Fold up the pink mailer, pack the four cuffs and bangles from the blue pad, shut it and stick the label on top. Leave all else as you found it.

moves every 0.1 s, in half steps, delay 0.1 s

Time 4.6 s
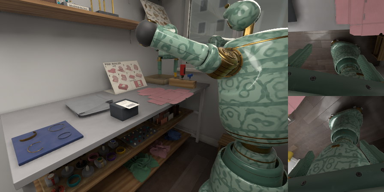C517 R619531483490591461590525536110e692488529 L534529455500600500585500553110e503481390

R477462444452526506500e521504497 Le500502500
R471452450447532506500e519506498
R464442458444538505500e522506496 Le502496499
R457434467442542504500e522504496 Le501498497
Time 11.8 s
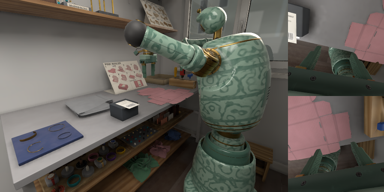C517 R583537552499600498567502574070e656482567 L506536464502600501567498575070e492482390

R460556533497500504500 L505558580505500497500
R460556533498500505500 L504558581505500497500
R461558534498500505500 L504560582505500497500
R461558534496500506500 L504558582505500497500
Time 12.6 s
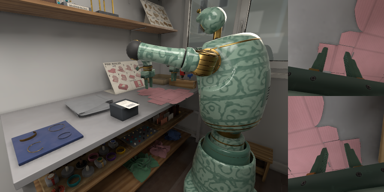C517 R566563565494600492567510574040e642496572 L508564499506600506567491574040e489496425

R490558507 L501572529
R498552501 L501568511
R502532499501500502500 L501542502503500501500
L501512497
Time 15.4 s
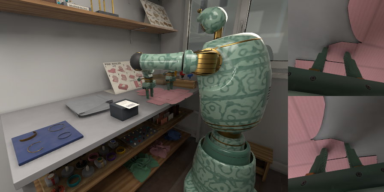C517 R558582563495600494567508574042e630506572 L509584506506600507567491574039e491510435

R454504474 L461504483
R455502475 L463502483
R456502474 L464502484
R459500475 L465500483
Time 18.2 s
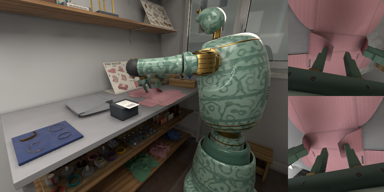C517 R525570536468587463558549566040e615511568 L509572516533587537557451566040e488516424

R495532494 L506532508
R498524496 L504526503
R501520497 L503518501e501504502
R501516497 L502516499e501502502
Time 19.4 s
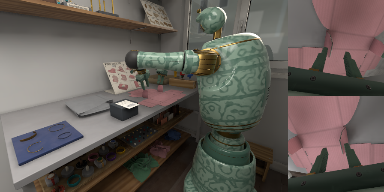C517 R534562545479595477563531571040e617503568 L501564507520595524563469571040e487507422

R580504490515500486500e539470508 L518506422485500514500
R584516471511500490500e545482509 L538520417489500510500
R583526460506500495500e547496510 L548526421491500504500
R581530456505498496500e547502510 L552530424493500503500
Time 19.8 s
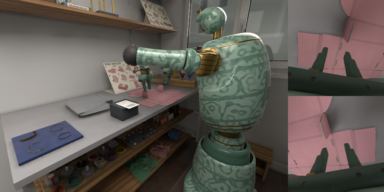C517 R550564543487598487565518574040e625497570 L506566490511598514565482574040e486501414

R580528454502500495500e541500507 L554530423495500503500
R582528454502500495500 L554530423495500503500
R582528454505500496500 L554530423495500503500
R580528454505500496500 L555532425495502503500
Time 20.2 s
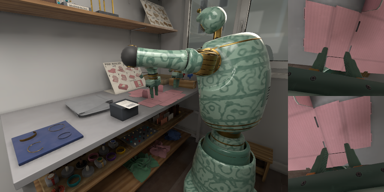C517 R568571533490599490565514574040e635497571 L518573474508599511565486575040e486502404

R573526458 L549528432495502503500
R547516473501500497500 L530516457496500502500
hold
hold
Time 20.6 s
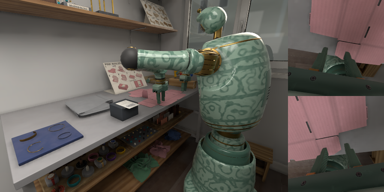C517 R581576526492599492566511574040e641500572 L526577462507599508566489575040e486505398

L500500500
hold
R504500503500498500500 L505500502500498500500
R503502507 L509504505
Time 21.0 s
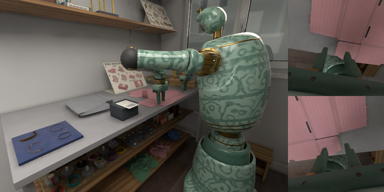C517 R581576527492599492566511575040e641499572 L526578462507599508566489575040e486505398

R502518504499498498500 L509518505
R498534496 L506532504
R494532492 L508532507
R490520489501500502500 L510522511
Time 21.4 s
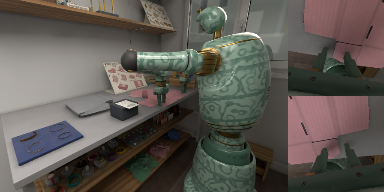C517 R581581527494599492565510576040e640502572 L528583464507599508565489575040e485507401

R489508486 L513510514
R485504483 L518508518
R488504488 L514508515
L507508510
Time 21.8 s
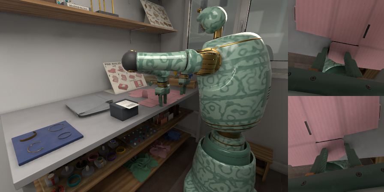C517 R579582524494600493565510576042e635503572 L530584466506600507565491575041e485508407

hold
hold
hold
R497494499 L505496506
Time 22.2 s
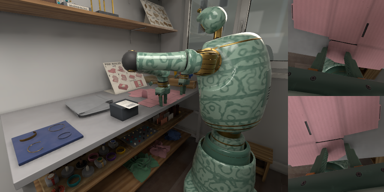C517 R578582524494600493565509576041e634503572 L530584466505600506565492575042e485508408

R497484499 L506484508
R496474495 L506472508
R495468489 L508466507
R490464485495500504500 L512464512505500496500
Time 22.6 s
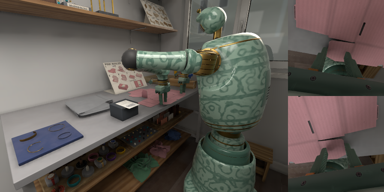C517 R578579524494600493565509575042e634501572 L531580467506600507565491575041e485506408

R484462481490500507500 L518462518507500492500
R479462475486500511500 L522462523514500489500
R474468470483500515500 L525466528519500484500
R470474466480500519500 L530474534522500481500
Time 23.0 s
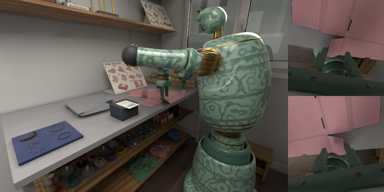C517 R575570520488598487564517574042e636497571 L534571470511599513565483574041e486502407

R467482460477498520500 L534480537523500480500
R465494459477498520500 L534492539521500479500
R466506461477500520500 L534504539521500479500
R468520462479500517500 L534516537520500481500
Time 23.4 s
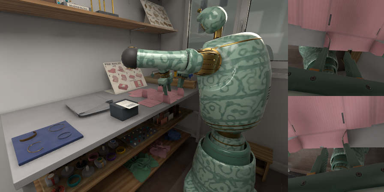C517 R568565512476593472560537571039e637499572 L541566478524593528561463570039e485504405

R473530467482500513500 L529528533515500486500
R475530472487500511500 L523530529511500490500
R485530478495500507500 L519530520508500494500
R491532486 L512532512
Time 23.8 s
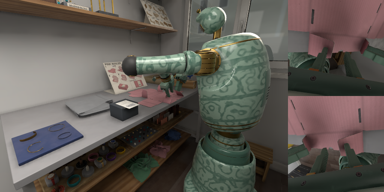C517 R562571505468587462557549566040e634508572 L546572485532587537557451566040e485513408

R494530492 L507530505
R498526496 L504524503
R501520497 L503520501
R499516498 L500516500
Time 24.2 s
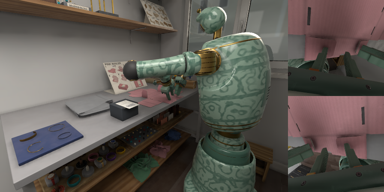C517 R561577504468587462556550566040e632513572 L548578487533587538557450566040e486518410

R502510499 L499508498
R510484511503500496500 L489484487495500503500
R520454523507500492500 L479454475490500507500
R528434531513500489500 L474434466488500512500
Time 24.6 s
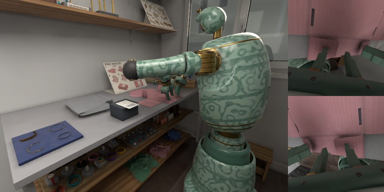C517 R562575506469588464557547567040e632512572 L546576485531588536557453567040e486518409

R534434534515500486500 L470434461483500515500
R537448544520500481500 L461448457479500517500
R540466556523500480500 L450464453477500520500
R533488568520500481500 L437488457478500519500
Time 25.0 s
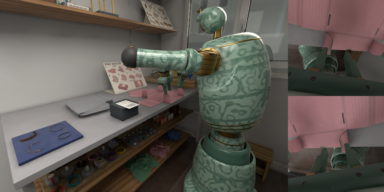C517 R570563515479595477562531572040e637499572 L538564476521595524562468572040e485503405

R524508582516500483500 L423508466483500515500
R513526587512500488500 L414526478488500508500
R507534588507500492500 L412534483492500506500
R505538589506500495500 L413538485493500508500
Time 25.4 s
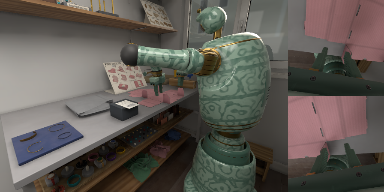C517 R574566533489598487564518575040e643497572 L521567469512598513564482575040e486501398

R503538589506500495500 L413538486495500507500
R503540588506500495500 L412538487494500505500
R504536581506500495500e503510501 L418534486495500504500
R504520549505500497500e503504501 L452520492497500504500
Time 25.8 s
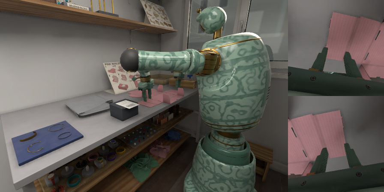C517 R574575552492599490565512575040e647502573 L502576466508599509565488575040e486506392

R501504515e500502500 L485506496e500496500
hold
hold
hold
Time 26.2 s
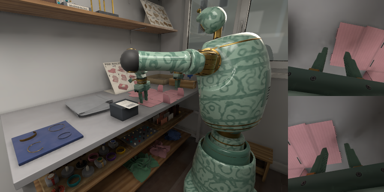C517 R574576557493599492565511575040e648503573 L498577465507599508565489575040e486506391

hold
hold
L501498502
hold
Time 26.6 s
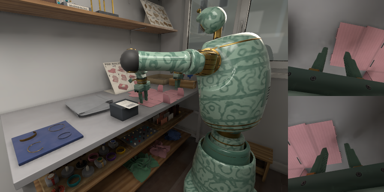C517 R574576557493599492565511575040e648503573 L498577466507599508565489575040e486506391

hold
hold
hold
hold
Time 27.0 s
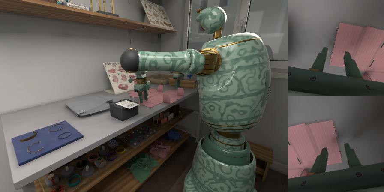C517 R574576556493599492565511575040e648503573 L498577466507599508565489575040e486506391

hold
R498516496 L499518503
R495532494 L499534507
R492532493 L503530512
